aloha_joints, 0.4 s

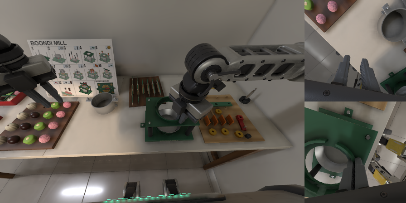R joints 92 42 -89 133 -88 91 -28, 302 -117 983, 1 0 -100, -87 -49 -1, 3. L joints 137 70 -124 124 -72 91 -96, 341 290 1061, 0 0 -100, 57 -82 0, 22. Torso joints 425. Base. Camera 118 -4 1295, 66 -4 -75, -6 -100 0
[2.392, 1.219, -2.159, 2.158, -1.251, 1.590, -1.675, 0.20, 1.603, 0.729, -1.550, 2.317, -1.537, 1.583, -0.488, 0.03, 0.425, 0.000, 0.000, 0.000]

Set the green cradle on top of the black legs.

[2.392, 1.219, -2.159, 2.159, -1.251, 1.590, -1.675, 0.20, 1.575, 0.732, -1.573, 2.324, -1.584, 1.564, -0.485, 0.00, 0.425, 0.000, 0.000, 0.000]
